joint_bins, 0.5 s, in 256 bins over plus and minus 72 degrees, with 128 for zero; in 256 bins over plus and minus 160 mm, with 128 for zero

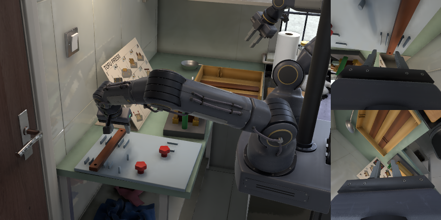R joints 3 -39 -23 123 -30 54 -77, 252 -432 1114, 50 -16 -85, -68 54 -50, 29. L joints 23 60 38 74 -27 51 -68, 600 108 885, 8 -52 -85, 99 16 0, 53. Torso joints 526. Base. Camera 2 1231 1598, 32 -84 -45, -93 -37 3

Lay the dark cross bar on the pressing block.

128 128 128 128 128 128 128 67 136 136 132 110 127 144 109 122 128 128 128 128
